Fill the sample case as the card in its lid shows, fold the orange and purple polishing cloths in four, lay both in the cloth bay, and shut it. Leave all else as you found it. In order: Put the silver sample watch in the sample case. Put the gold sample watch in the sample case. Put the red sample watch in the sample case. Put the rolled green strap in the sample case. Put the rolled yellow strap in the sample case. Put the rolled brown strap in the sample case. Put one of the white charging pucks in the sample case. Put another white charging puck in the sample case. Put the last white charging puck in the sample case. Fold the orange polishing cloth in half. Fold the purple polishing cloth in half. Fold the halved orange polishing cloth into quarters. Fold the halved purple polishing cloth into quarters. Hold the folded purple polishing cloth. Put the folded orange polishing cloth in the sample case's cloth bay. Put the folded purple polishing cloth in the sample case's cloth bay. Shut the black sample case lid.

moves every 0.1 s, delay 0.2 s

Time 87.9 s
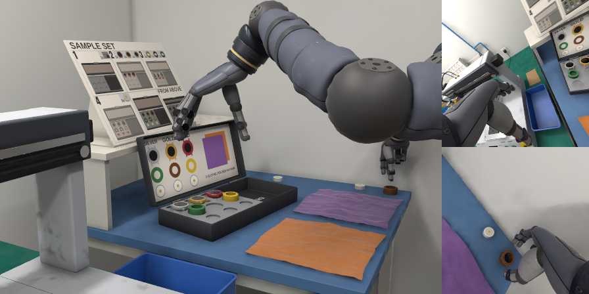C511 R628593597503600499519500598058t515511625i524583625m507584625r490540566l478539560e665478559 L495536462500600500597500477096t515512623i521394624m504394625r487393622l472396602e540513382

hold
hold
hold
hold
hold
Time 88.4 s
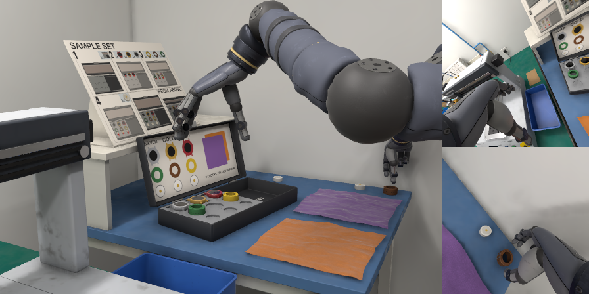C511 R629593597503600499519500598058t515511625i524583625m507584625r490540566l478539560e665478559 L495536462500600500597500477096t515512623i521394624m504394625r487393622l472396602e540513382

R499503500
R499507500t501501500i500499500m500499500
R500511500
R500512500t500501500
R500512501t500503500i500499500m500499500r500500499l501500499
R500512500t500500499r499500500l501500500
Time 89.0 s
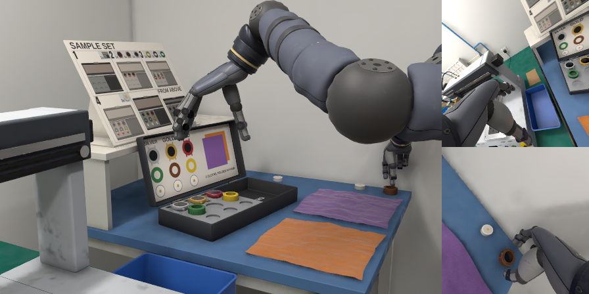C511 R629596597503600499518500598057t515511625i524583625m507583625r490540566l478539560e665482561 L495536462500600500597500477096t515512623i521394624m504394625r487393622l472396602e540513382

R499511500t500502500i500498500m500498500r500500499l500500499
R500509500t500499500i500499500m500499500r500500501l500500501
Rl500500501
Rl501500500
hold
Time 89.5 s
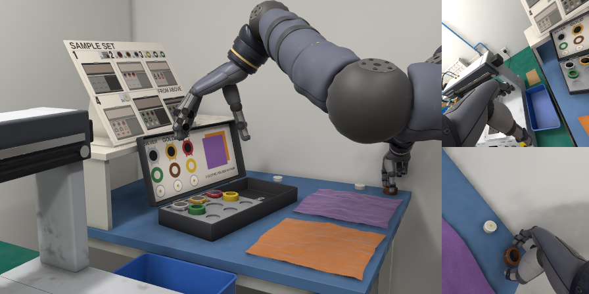C511 R629602597503600499519500598054t515512624i524581625m507581625r490540566l479539560e664486564 L495536462500600500597500477096t515512623i521394624m504394625r487393622l472396602e540513382

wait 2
Rt500504500i500496500m500496500
Rt500505500i500495500m500495500
Rt500505500i500495500m500495500
Rt500504500i500495500m500495500
Rt500504500i500495500m500495500
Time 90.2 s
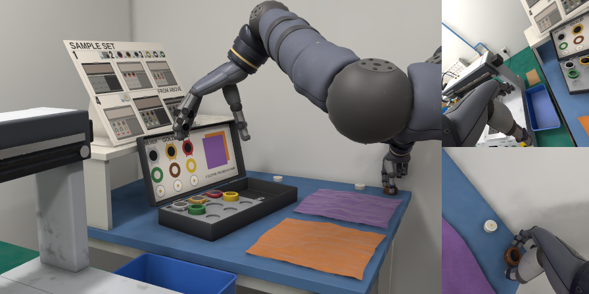C511 R629602597503600499519500598047t515516624i524577625m507577625r490540566l479539560e664486564 L495536462500600500597500477096t515512623i521394624m504394625r487393622l472396602e540513382

Rt500504500i500495500m500495500
Rt500504500i500495500m500495500
Rt500499500i500495500m500500499
Ri500494500
Rt500504499i500499499m500497499
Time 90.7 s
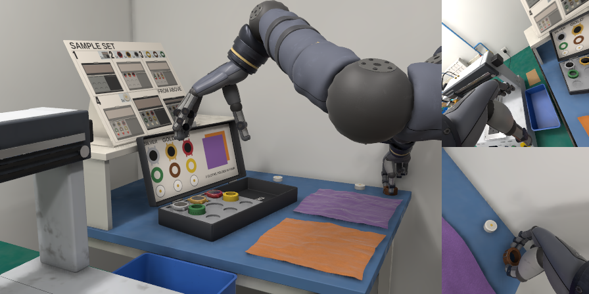C511 R629602597503600499519500598037t515519625i524570626m507572626r490540566l479539560e664486564 L495536462500600500597500477096t515512623i521394624m504394625r487393622l472396602e540513382

Rt500509499i499499499m500496500r500500498l500500498
Rt500508499r500500497
Rt500506500r500500497l500500497
Rr500500497
Rt500505499l500501498
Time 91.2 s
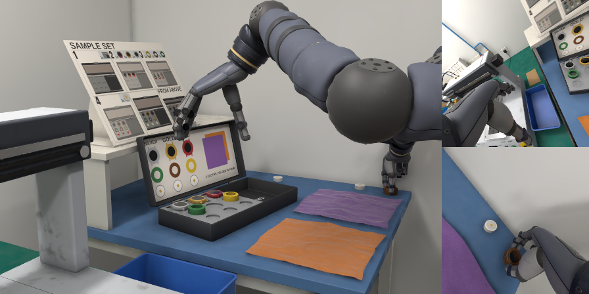C511 R629602597503600499519500598035t515520624i524569625m507571625r490540564l479539558e664486564 L495536462500600500597500477096t515512623i521394624m504394625r487393622l472396602e540513382

hold
Rr500501499
R500498500
R499489499
R498479497
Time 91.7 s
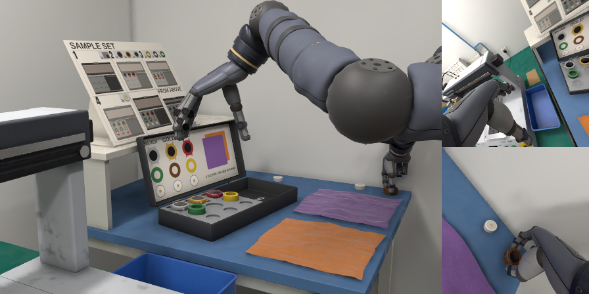C511 R629602597503600499519500598034t515520624i523569625m507571625r490541561l479540555e664486564 L495536462500600500597500477096t515512623i521394624m504394625r487393622l472396602e540513382

R496476495500499500500m500496499r500500499l500500499
R493479494500496500500
R488483493500492500500
R484486491500489500500i500498500
R478487489500488500500
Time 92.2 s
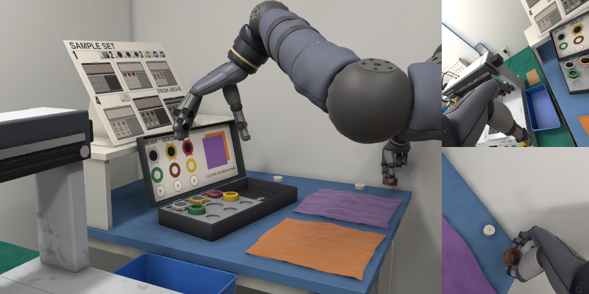C511 R626592595503600500515500599034t515520624i523569625m507571625r490541560l478540555e665477559 L495536462500600500597500477096t515512623i521394624m504394625r487393622l472396602e540513382

R472487487500487500500
R465488485500486500500r499501499
R460489484500486500500t500506500
R455491482500485500500t500506499l500500499
R452492481500485500500
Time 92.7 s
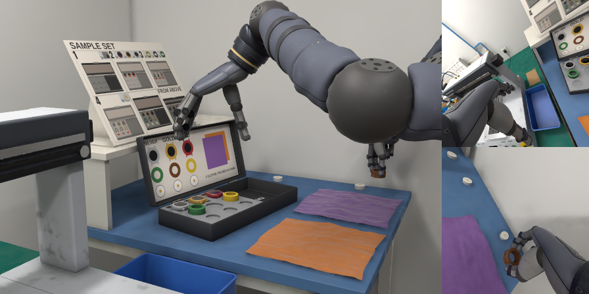C511 R611585589504600501491500600034t515520624i524568625m507570625r490541560l478540554e661474560 L495536462500600500597500477096t515512623i521394624m504394625r487393622l472396602e540513382

R450492480500485501500
R450493480500484501500
R451495480500483500500
R452496480500483500500
R454496481500483501500
